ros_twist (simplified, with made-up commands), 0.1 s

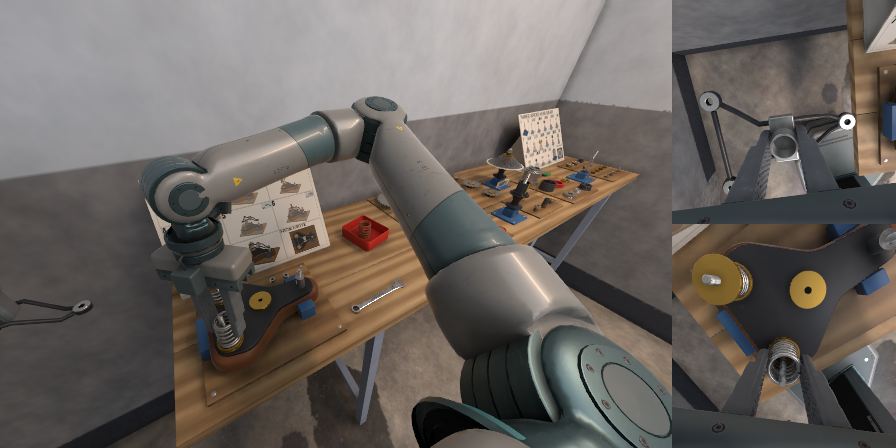R 441 -55 97, -4 5 -100, -75 -66 0, 39. L 594 209 184, 0 0 -100, -14 -99 0, 30. Base. Head -38 35. Camera 125 -54 488, 64 -51 -57, -62 -79 0

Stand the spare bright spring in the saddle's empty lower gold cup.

right_twist: {linear: {x: -0.012, y: 0.013, z: -0.011}, angular: {x: 0.00, y: 0.00, z: 0.00}}
right_gripper: {position: 0.029}
left_twist: {linear: {x: 0.000, y: 0.000, z: 0.000}, angular: {x: 0.00, y: 0.00, z: 0.00}}
left_gripper: {position: 0.000}
cmd_vel: {linear: {x: 0.000, y: 0.000}, angular: {z: 0.00}}
head: {pan: 0.00, tilt: 0.00}
